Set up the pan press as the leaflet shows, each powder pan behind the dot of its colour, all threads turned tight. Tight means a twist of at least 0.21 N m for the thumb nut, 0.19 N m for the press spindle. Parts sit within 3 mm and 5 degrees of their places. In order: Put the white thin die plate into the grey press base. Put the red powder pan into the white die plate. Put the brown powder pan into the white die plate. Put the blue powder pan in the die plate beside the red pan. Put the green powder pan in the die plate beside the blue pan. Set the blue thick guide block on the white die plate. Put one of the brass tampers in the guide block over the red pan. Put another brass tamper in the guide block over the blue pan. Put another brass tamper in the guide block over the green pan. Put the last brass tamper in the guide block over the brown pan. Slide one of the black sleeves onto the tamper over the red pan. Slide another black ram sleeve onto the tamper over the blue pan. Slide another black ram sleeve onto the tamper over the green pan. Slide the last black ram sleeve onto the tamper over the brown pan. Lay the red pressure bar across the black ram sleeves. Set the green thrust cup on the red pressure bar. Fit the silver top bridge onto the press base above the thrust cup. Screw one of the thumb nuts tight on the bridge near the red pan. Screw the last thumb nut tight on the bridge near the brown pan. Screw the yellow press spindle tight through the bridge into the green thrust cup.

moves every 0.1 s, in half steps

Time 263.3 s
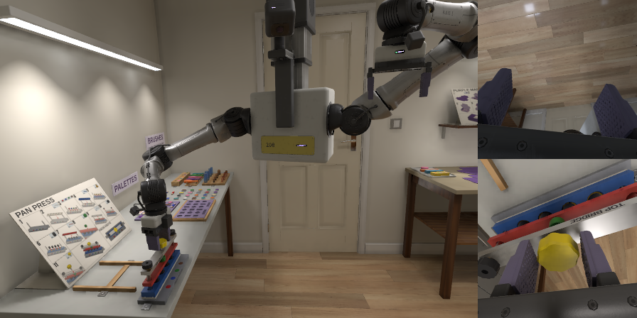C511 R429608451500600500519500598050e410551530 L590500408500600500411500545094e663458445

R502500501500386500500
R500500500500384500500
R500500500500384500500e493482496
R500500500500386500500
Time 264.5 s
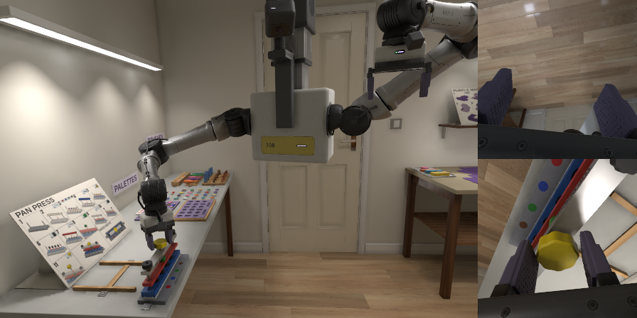C511 R429608451500600500426500432050e408543528 L590500408500600500411500545094e663459445

R500500500500386500500
R500500500500386500500e497486497
R500500500500384500500
R500500500500386500500
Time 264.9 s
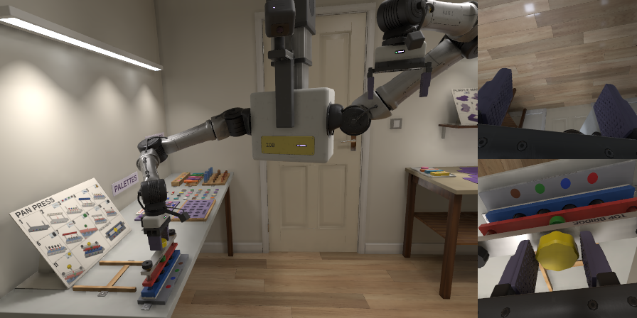C511 R429608451500600500501500400050e407541527 L590500408500600500411500545094e663458445

R500500500500386500500
R500500500498384499500
R500498500498386499500e497484497
R500500500500386500500
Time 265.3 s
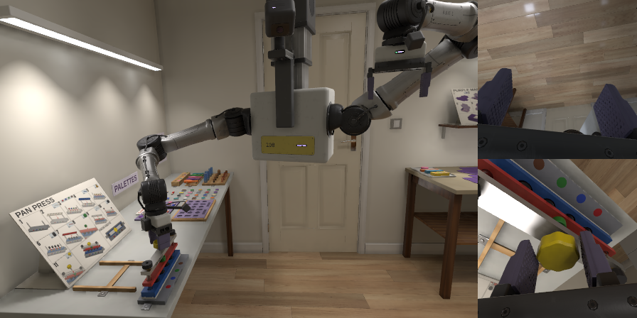C511 R429608451500600500574500433050e407539527 L590500408500600500411500545094e663458445

R500500500500386500500
R500500500500384500500
R500500500500392500500
R501500498500432500500
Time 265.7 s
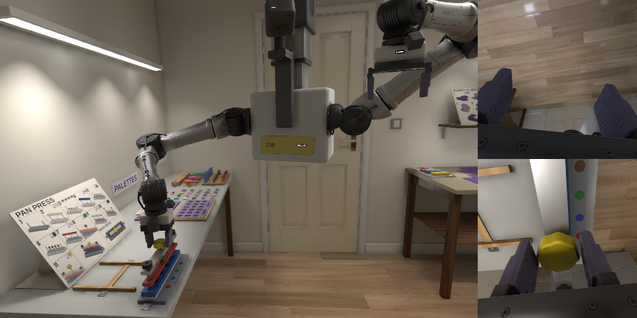C511 R429608451500600500600500505050e406537526 L590500408500600500411500545094e663458445

hold
R500500500500496500500
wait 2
R500500500500500500484
hold
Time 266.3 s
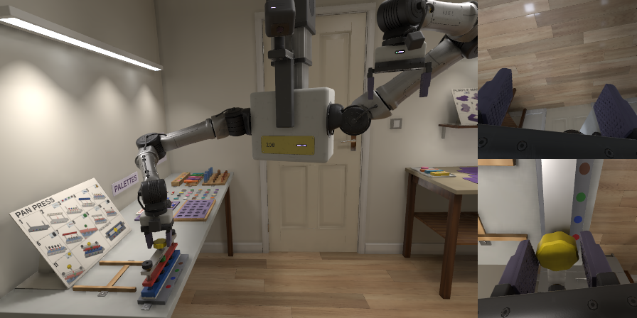C511 R429608451500600500599500510049e406537525 L590500408500600500411500545094e663458445

hold
hold
hold
hold
R500500500500508500500
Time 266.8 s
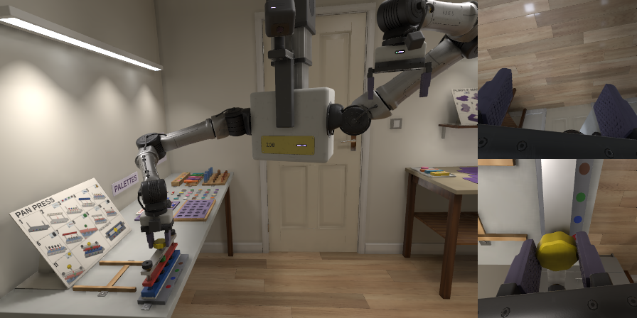C511 R429608451500600500599500510042e406537525 L590500408500600500411500545094e663458445

R500500500500548500500
R500500500500590500500e499502502
R500500500500610500500
R500500500500614500500
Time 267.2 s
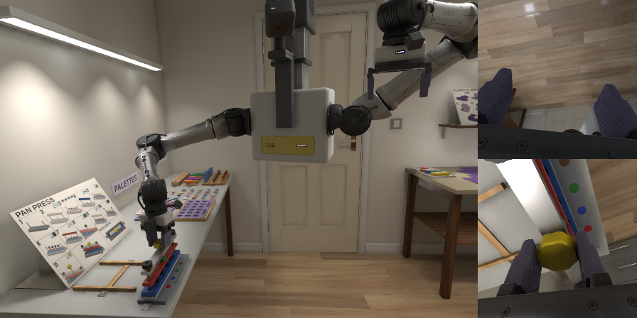C511 R429608451500600500591500458042e406538526 L590500408500600500411500545094e663459445

R500500500500614500500
R500500500500614500500
R500500500500614500500e501506502
R500500500500616500500
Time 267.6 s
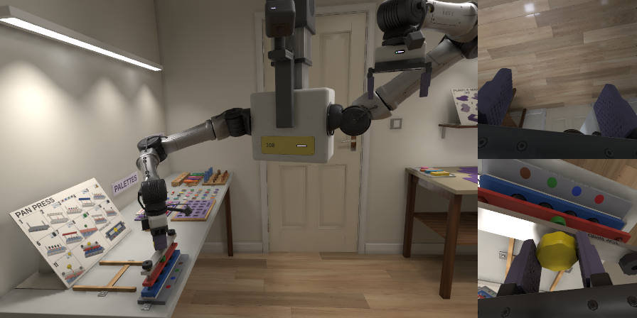C511 R429608451500600500530500405042e407540527 L590500408500600500411500545094e663459445

R500500500500616500500
R500500500500614500500
R500500500500614500500
R500500500500616500500e501506502
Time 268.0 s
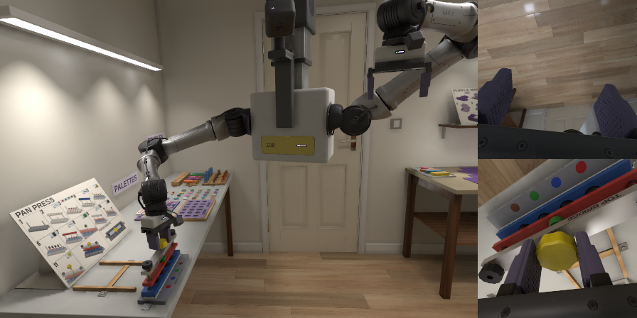C511 R429608451500600500449500414042e407542528 L590500408500600500411500545094e663459445

R500500500500616500500
R500500500500616500500
R500500500500614500500
R500500500501614498500
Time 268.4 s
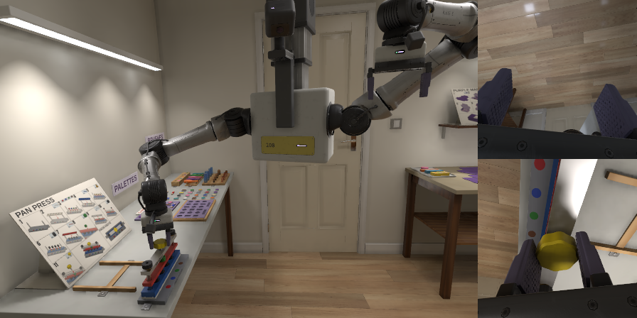C511 R429608451500600500402500480042e408545528 L590500408500600500411500545094e663459445

R500500500500616500500e502506501
R500500500500616500500
R498500499501616498500
R498500499500614500500
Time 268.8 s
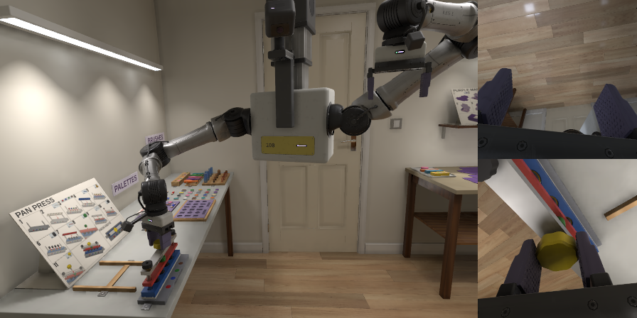C511 R429609451500600500420500560042e409547529 L591500408500600500411500545094e663459445

R498500499500614500500
R498500499500614500500
R498500499500616500500e503510505
R498500499500616500500
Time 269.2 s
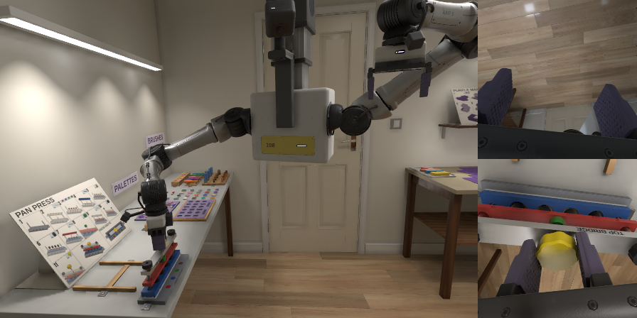C511 R429609451500600500490500600042e410550530 L591500408500600500411500545094e663459445

R498500499500616500500
R498500499500614500500
R498500499500614500500e505512504
R498500501500608500500
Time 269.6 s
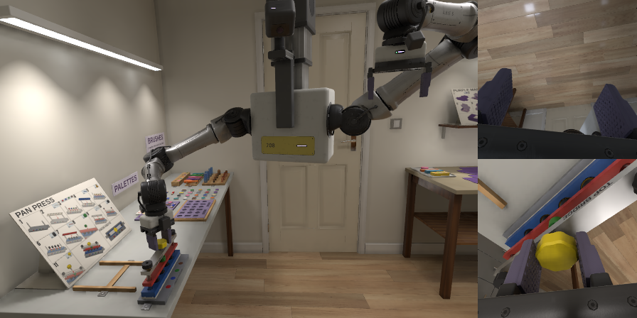C511 R429609451500600500567500574042e411553530 L591500408500600500411500545094e663459445

R498500501500568500500
R498500501500526500500
hold
hold
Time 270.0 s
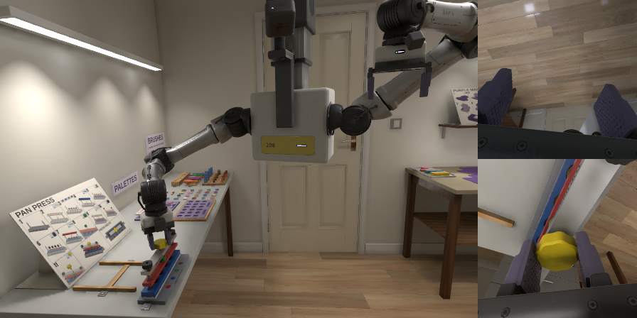C511 R429609451500600500587500549042e411554531 L591500408500600500411500545094e663459445

R498500501500500500510
R498500501500500500508
hold
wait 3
R500500500500498500500
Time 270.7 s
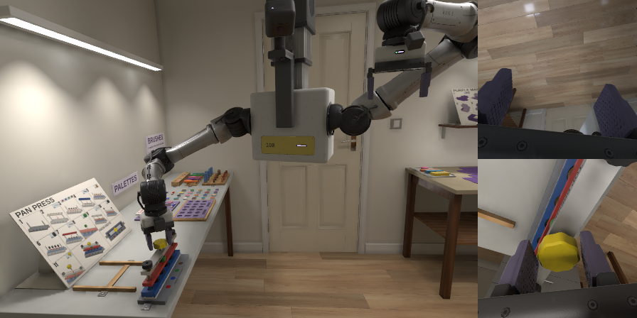C511 R429609451500600500587500549050e411554531 L590500408500600500411500545094e663459445

hold
R502500499500492500500
R500500500500454500500
R500500500500412500500
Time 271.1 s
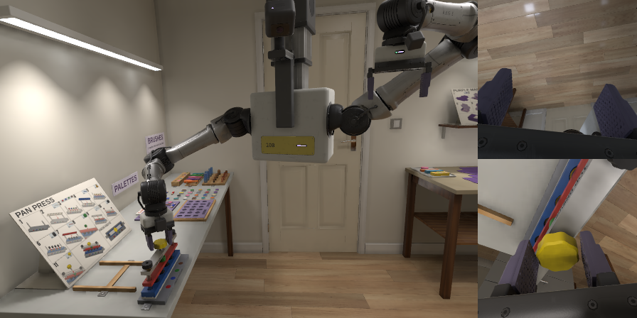C511 R429609451500600500584500555050e411554531 L590500408500600500411500545094e663459445

R500500500500390500500e493482496
R500500500500384500500
R500500500500384500500
R502500501500386500500
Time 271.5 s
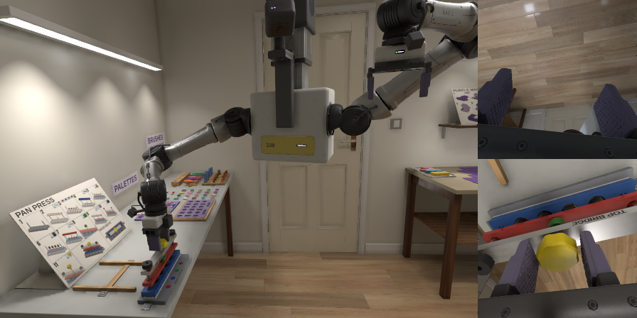C511 R429609451500600500509500600050e410550530 L590500408500600500411500545094e663459445

R500500500500386500500
R500498500500386500500e493482496
R500500500500386500500
R500500500500386500500
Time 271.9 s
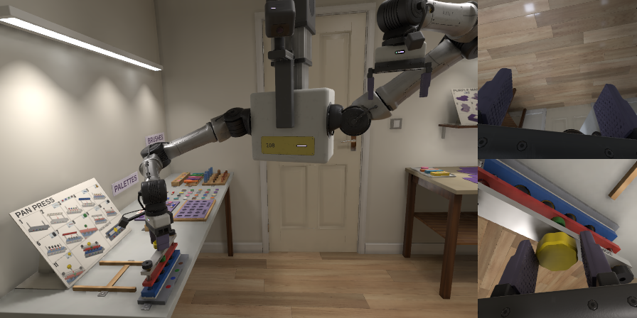C511 R429609451500600500433500574050e409547529 L590500408500600500411500545094e663459445

R500500500500384500500
R500500500500384500500
R500500500500386500500e495482495
R500500500500384500500
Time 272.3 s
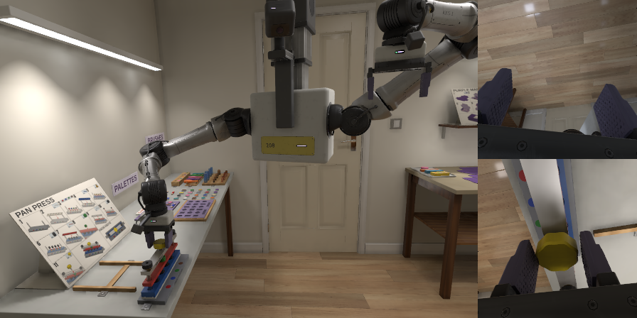C511 R429609451500600500400500510050e408545528 L590500408500600500411500545094e663459445

R498498499500386500500
R500500500500384500500
R500500500500386500500
R500500500500386500500
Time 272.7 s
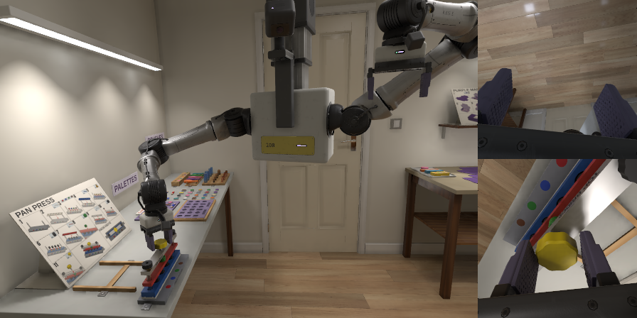C511 R429609451500600500433500426050e407543528 L590500408500600500411500545094e663459445

R500500500500384500500
R500500500500386500500e495482495
R500500500500386500500
R500498500500386500500
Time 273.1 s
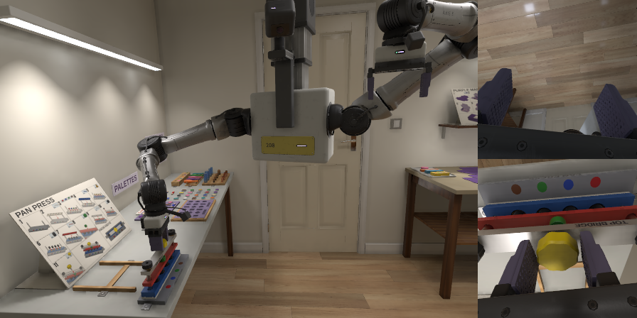C511 R429609451500600500511500401050e407540527 L590500408500600500411500545094e663459445

R502500501500386500500
R500500500500384500500
R500500500500384500500
R500500500500386500500
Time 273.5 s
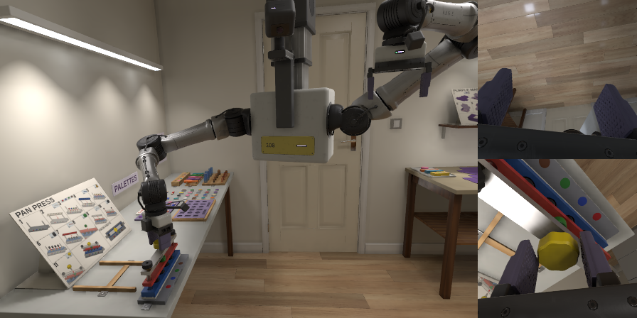C511 R429609451500600500581500442050e406538526 L590500408500600500411500545094e663459445

R500500500498386499500e497486495
R500500500498392499500
R498500499500430500500
R500500500
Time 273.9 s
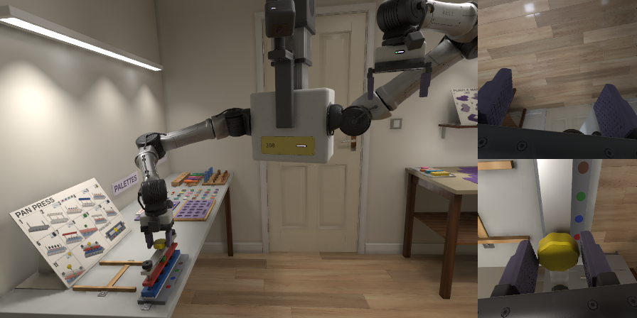C511 R429609451500600500600500508050e406536525 L590500408500600500411500545094e663459445

hold
hold
R500500500500500500484
hold
hold
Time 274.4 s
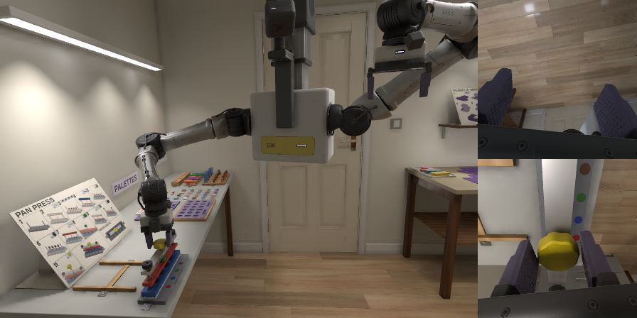C511 R429609451500600500600500510046e406536525 L590500408500600500411500545094e663459445

hold
hold
hold
R500500500500508500500
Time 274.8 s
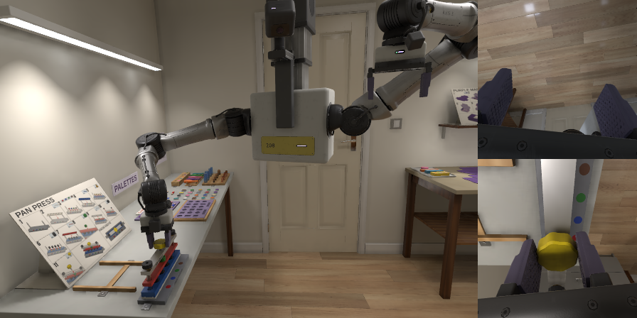C511 R429609451500600500600500509042e406536525 L590500408500600500411500545094e663459445

R500500500500546500500
R500500500500588500500
R500500500500612500500
R498500499500614500500
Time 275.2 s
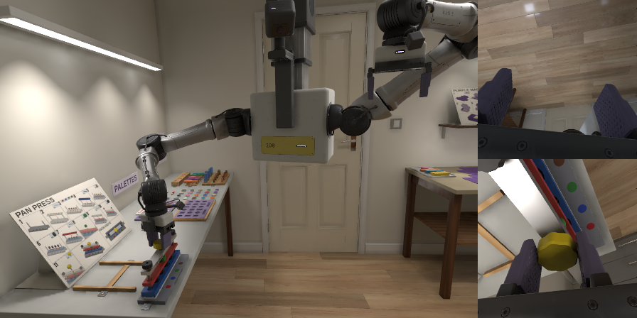C511 R429609451500600500591500458042e406538526 L590500408500600500411500545094e663459445

R498500499500614500500e501506502
R498500499500616500500
R498500499500616500500
R498500499500614500500
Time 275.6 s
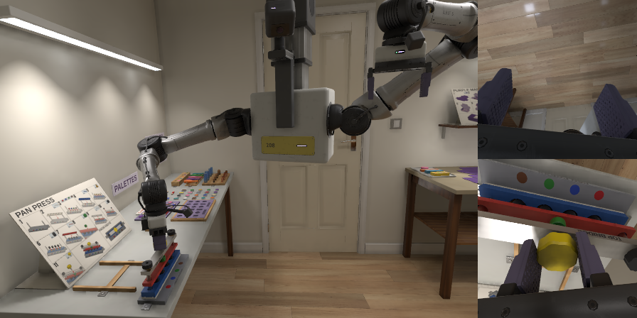C511 R429609451500600500519500402042e407540527 L591500408500600500411500545094e663459445

R498500499500614500500
R498500499500616500500e501506502
R498500499500616500500
R498500499500616500500
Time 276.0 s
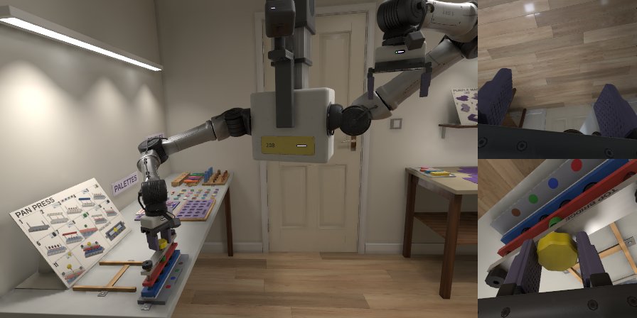C511 R429609451500600500440500420042e407542527 L591500408500600500411500545094e663459445

R498500501500616500500
R498500501500616500500
R499500502500614500500e501506502
R499500502500614500500
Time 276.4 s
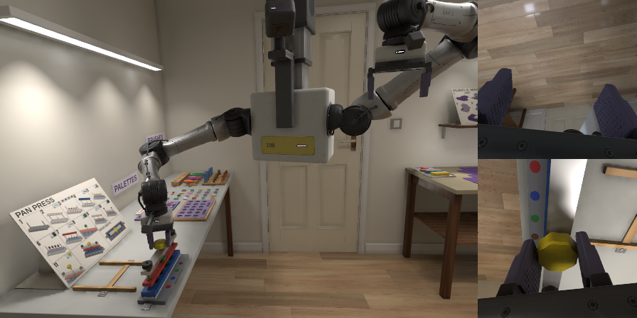C511 R429609451500600500402500480042e408544528 L591500408500600500411500545094e663459445

R499500502501616498500
R499500502500616500500
R499500502500614500500
R499500502501614498500e503508503
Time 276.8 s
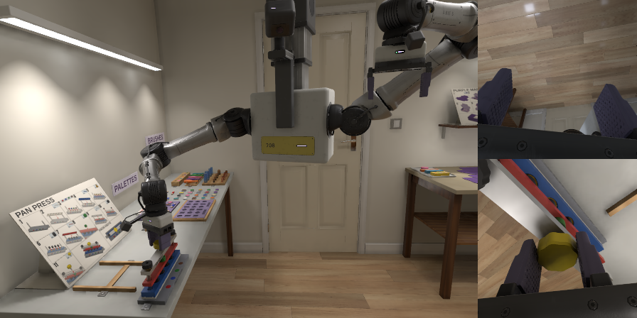C511 R429609451500600500426500568042e409547529 L590500408500600500411500545094e663459445

R500500500500616500500
R500500500500616500500
R500500500500616500500
R500500500500614500500
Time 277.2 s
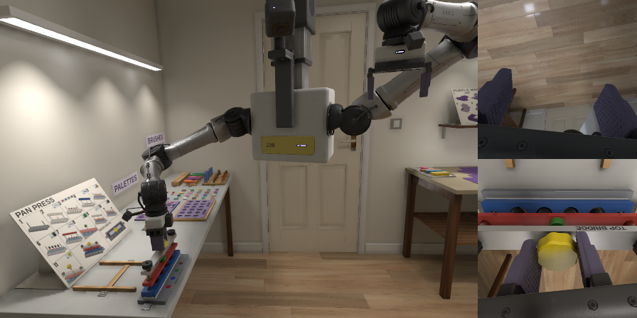C511 R429609451500600500491500600042e410550530 L590500408500600500411500545094e663459445

R500500500500614500500e503510505
R500500500500614500500
R500500500500614500500
R500500500500608500500
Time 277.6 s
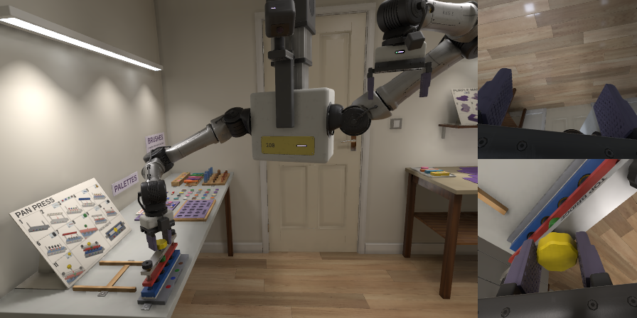C511 R429609451500600500567500574042e411553530 L590500408500600500411500545094e663459445

R500500500500570500500
hold
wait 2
R500500500500500500510
R500500500500500500508
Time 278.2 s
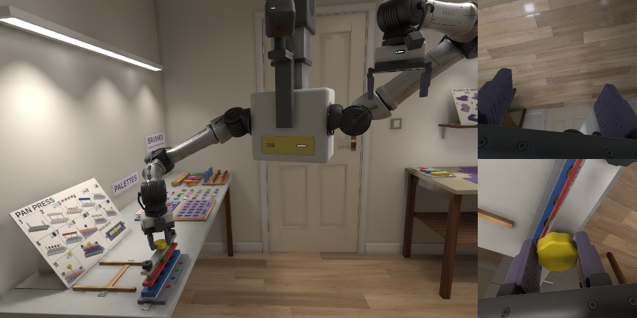C511 R429609451500600500587500550042e411554531 L590500408500600500411500545094e663459445

hold
hold
hold
hold
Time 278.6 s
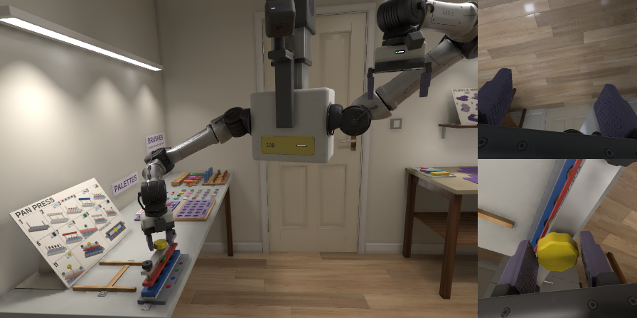C511 R429609451500600500587500550050e411554531 L590500408500600500411500545094e663459445

R500500500500476500500
R500500500500432500500e494486498
R498500499500398500500
R498500499500386500500
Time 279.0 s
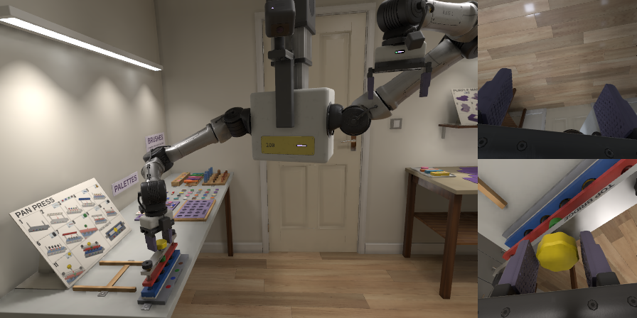C511 R429609451500600500549500587050e411552530 L590500408500600500411500545094e663459445

R500500500500386500500
R502500501500388500500e493482496
R500500500500386500500
R500500500500386500500
